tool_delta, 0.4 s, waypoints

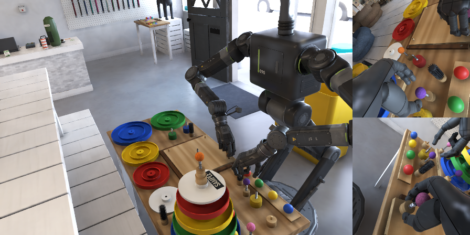R 171 790 1056, 0 100 0, 20 0 -98, 20, tips 15 29 124, 24 65 125, 6 63 125, -10 43 56, -22 42 51. L 206 735 831, 0 100 0, 95 0 -31, 39, tips 15 -20 124, 24 -74 125, 7 -74 125, -10 -40 66, -21 -39 60. Base. Camera 845, -5 48 88, 99 10 0

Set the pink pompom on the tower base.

R500500511500500500486t502524492i498487496m500489495r500500500l500500500 L500500500500500500499t500501500i500500500m500500500r500500500l500501499 B500500500
